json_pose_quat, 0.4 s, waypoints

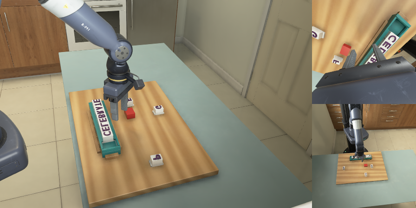R 458 -125 92, 0 0 -100, -91 -42 0, 52. Base. Camera 25 -729 623, 59 59 -56, 73 -68 5
{"arm": {"position": [0.458, -0.125, 0.092], "rotation": [0.000, 0.841, -0.541, -0.001], "gripper": 0.052}, "base": [0.000, 0.000, 0.000]}

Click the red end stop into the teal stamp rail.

{"arm": {"position": [0.514, -0.097, 0.087], "rotation": [-0.003, 0.963, -0.269, 0.000]}}
